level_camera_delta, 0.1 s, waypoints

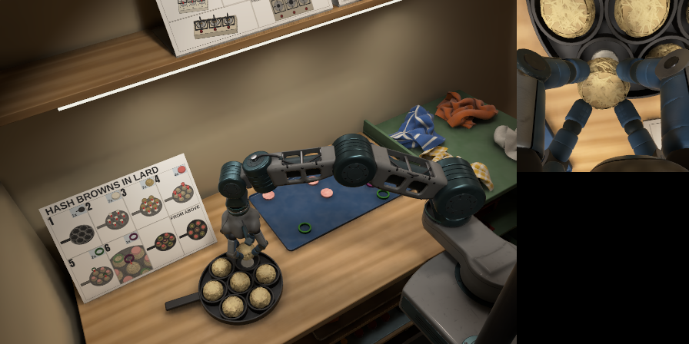R -127 941 751, 0 100 0, -87 0 49, 43, tips 0 -30 157, 31 0 157, 0 31 158, -30 0 157. Base. Camera 1024, -6 66 75, 100 9 0

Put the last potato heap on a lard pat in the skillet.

R500510500500500500485t500510497i486500495m501484494r513501495
